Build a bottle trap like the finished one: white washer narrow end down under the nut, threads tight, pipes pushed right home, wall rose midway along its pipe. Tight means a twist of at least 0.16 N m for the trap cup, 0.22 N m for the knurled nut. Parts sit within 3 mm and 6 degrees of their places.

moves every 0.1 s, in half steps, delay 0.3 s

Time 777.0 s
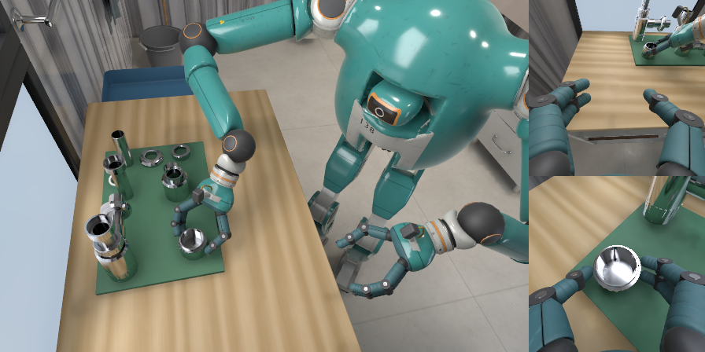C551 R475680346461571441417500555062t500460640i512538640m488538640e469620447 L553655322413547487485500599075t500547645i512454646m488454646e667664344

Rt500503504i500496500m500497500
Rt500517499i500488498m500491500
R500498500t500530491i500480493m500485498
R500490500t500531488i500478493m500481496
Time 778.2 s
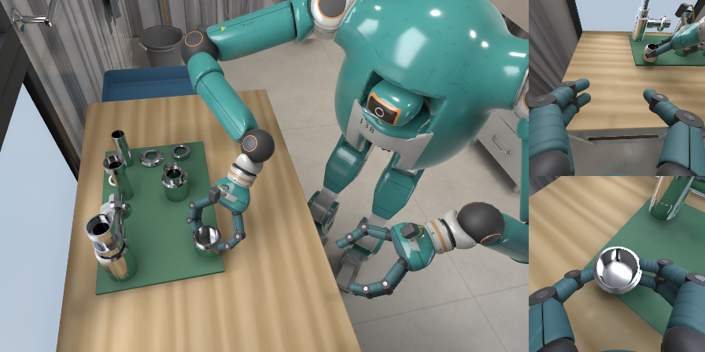C551 R488678345455571446422500563052t500465636i512534634m488534634e473626435 L553655322413547487485500599075t500547645i512454646m488454646e667663344

R572512496500514500500e537498424
R549516498500514500500e533498443
R527512499500512500500e524500463
R514512500500508500500e515500477
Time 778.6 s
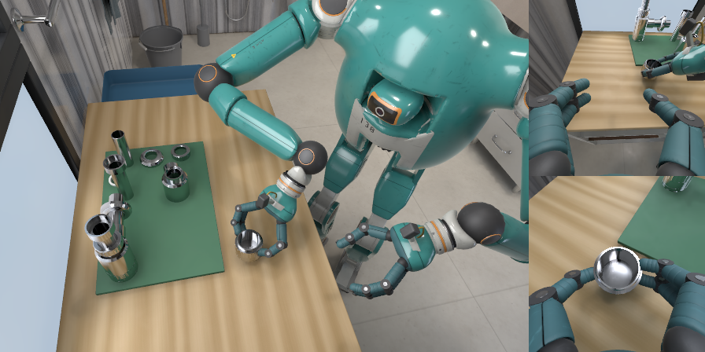C551 R510680344448571452432500573052t500466635i512534634m488534634e483631417 L553655322413547487485500599075t500547645i512454646m488454646e667663344

R506508502500506500500e508496484
R503504499
hold
R502504501501500498500
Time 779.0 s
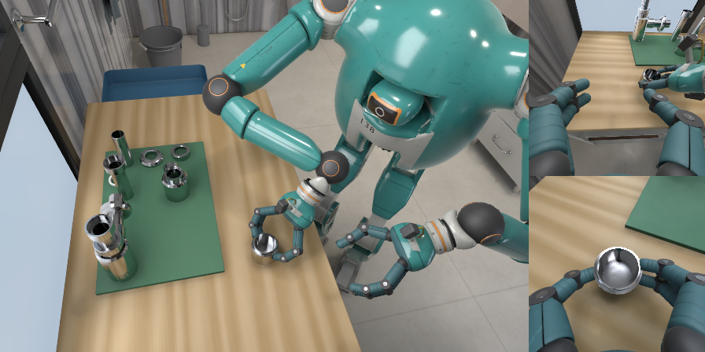C551 R515682344444570456438500578052t500466635i512535634m488534634e486631412 L553655322413547487485500599075t500547645i512454646m488454646e667663344

hold
Rt500520492i500482494m500482494
Rt500507498i500494499m500494499e498496499
Rt500499501i500501501m500501501
Rt500499503i500502504m500502504e499492497
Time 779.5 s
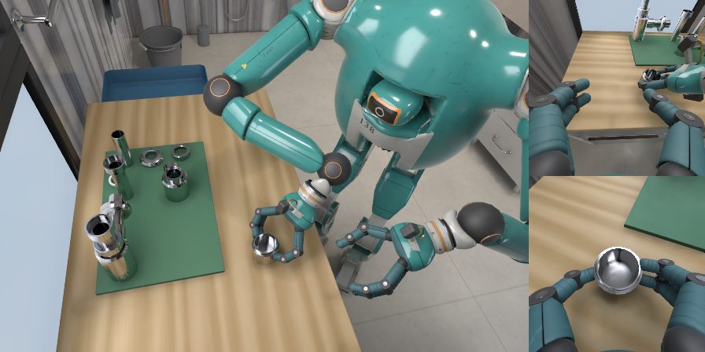C551 R515682344444570457439500579052t500466635i512535634m488534633e487631411 L553655322413547487485500599075t500547645i512454646m488454646e667663344

Rt500497505i500503506m500503506
Rt500497506i500503506m500503506
Rt500491508i500505509m500505508
Rt500492505i500507508m500507507
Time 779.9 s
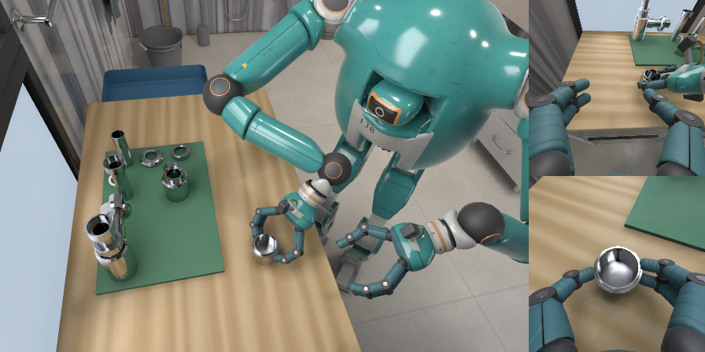C551 R515682344444570457439500579057t500463638i512537636m488537636e487629410 L553655322413547487485500599075t500547645i512454646m488454646e667663344

hold
Ri500502501m500503502
hold
hold
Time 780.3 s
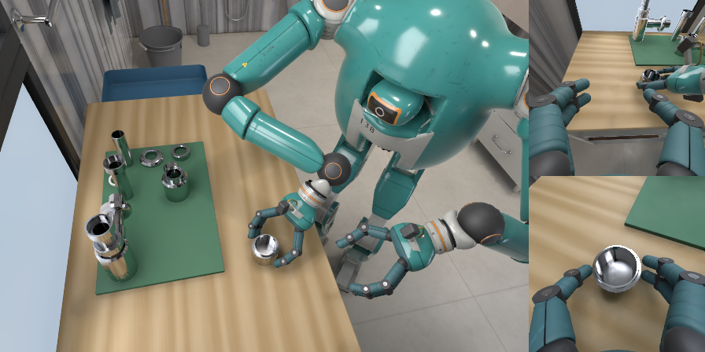C551 R515683344444571457439500579074t500454646i512545646m488544645e486629410 L553655322413547487485500599075t500547645i512454646m488454646e667663344

hold
hold
Re498488492
hold
R502498501e499482490
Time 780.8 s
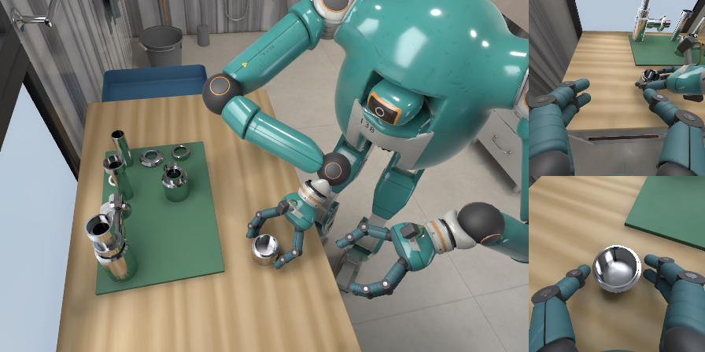C551 R515683344444571457439500579076t500453646i512546646m488546646e486629410 L553655322413547487485500599075t500547645i512454646m488454646e667663344

R507490504e500478488
R513482509e502476487
R521476516e502472482
R524466518t500503497i500495496m500496497e504460476
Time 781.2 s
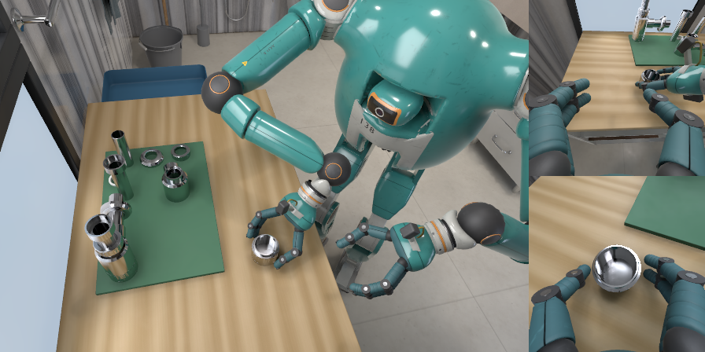C551 R515682345444571457439500579076t500453646i512546646m488546646e486625408 L553655322413547487485500599075t500547645i512454646m488454646e667663344

R520454513503498499500t500509492i500488486m500488487e499442476
R511442509507494497500t500512487i500488485m500487485e495418478
R496424507513490494500t500512490i500499500m500497498e483402496
R479414510519488493500t500513496i500494501m500494501e468406524
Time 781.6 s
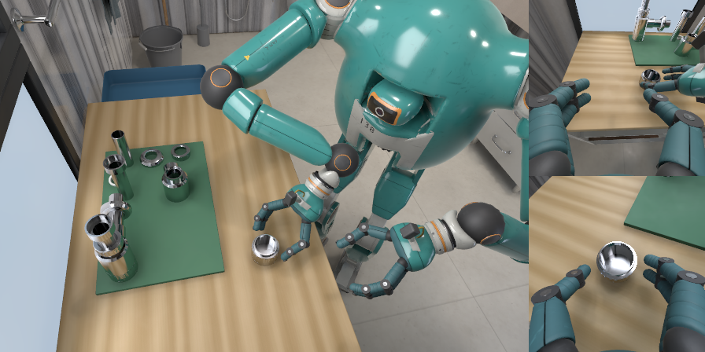C551 R519677348444571457439500579073t500454645i512544645m488545646e486620405 L553655322413547487485500599075t500547645i512454646m488454646e667663344

R448426521520484491500t500497500i500498496m500498496
R420454534519484493500t500495499
R404474540516486494500t500498496i500503499m500502499
R402490541514486493500t500510496i500494499m500494499
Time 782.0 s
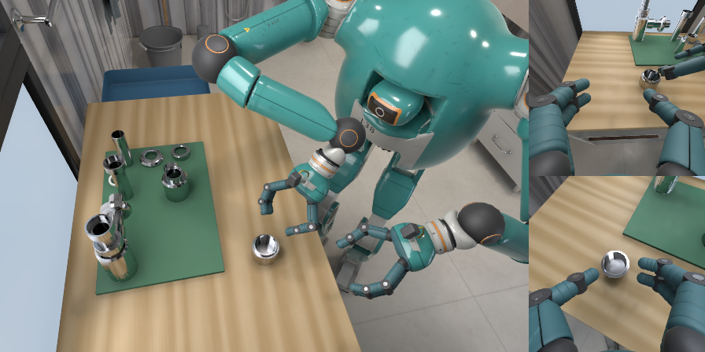C551 R519661350449576459433495574047t500470634i512535638m488534637e482600405 L553655322413547487485500599075t500547645i512454646m488454646e667663344

R400498540514486493500t500499499i500500499m500500499
R399498542513486494500t500500501i500498499m500498499
R398496543513486494500t500495499i500503499m500503499
R401496543512486493500
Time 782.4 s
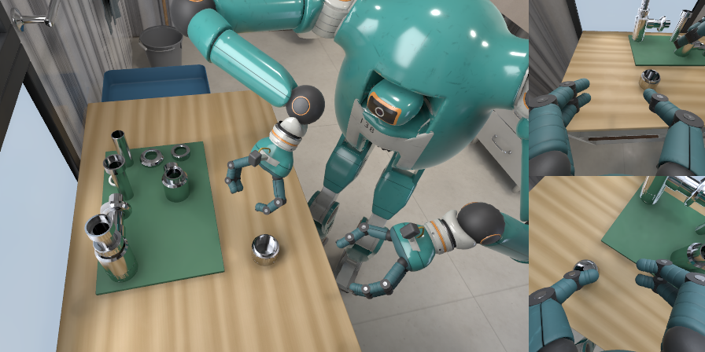C551 R500655358458583464425490565044t500470630i512531633m488531633e470590428 L553655322413547487485500599075t500547645i512454646m488454646e667663344

R402496541512484493500
R401498543513484494500
R401498543512484493500
R399498542512484493500
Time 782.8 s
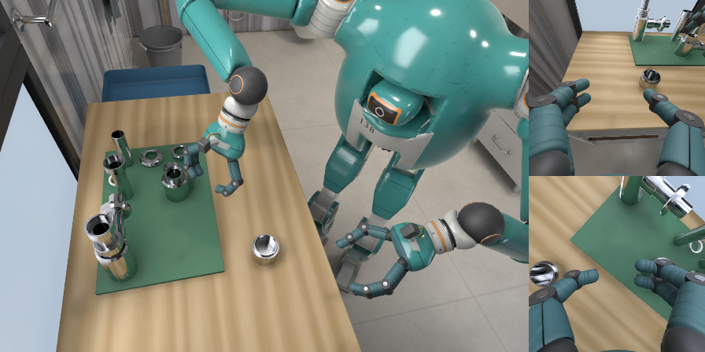C551 R475655369467589469417488554047t500467630i512531631m488531631e467584456 L553655322413547487485500599075t500547645i512454646m488454646e667663344

R401498543512484493500
R400498544512484493500
R401498543512484493500
R399500542512482493500e501502496
